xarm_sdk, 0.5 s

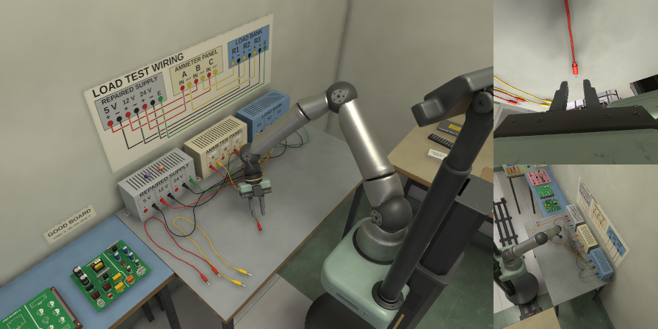R 430 162 867, -42 26 -87, -52 -85 0, 26. Base. Camera -112 799 1868, 51 -54 -67, -73 -68 -1
arm.set_servo_cartesian([429.6, 161.6, 866.6, -179.8, 30.0, -31.4])
arm.set_gripper_position(198)
base.move(0.0, 0.0, 0.0)

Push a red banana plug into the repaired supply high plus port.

arm.set_servo_cartesian([418.5, 169.1, 820.7, -179.9, 30.0, -31.5])
base.move(0.0, 0.1, 0.0)
